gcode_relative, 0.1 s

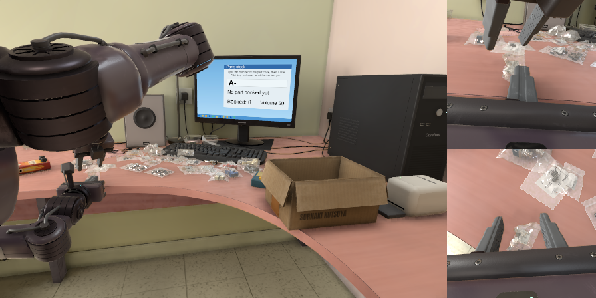R 584 -26 49, 44 37 -82, 64 -77 0, 52. L 538 -52 12, 100 6 -3, 6 -100 1, 0. Camera -236 -384 321, 96 -10 -26, -10 -99 1

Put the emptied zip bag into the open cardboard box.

G4 P0
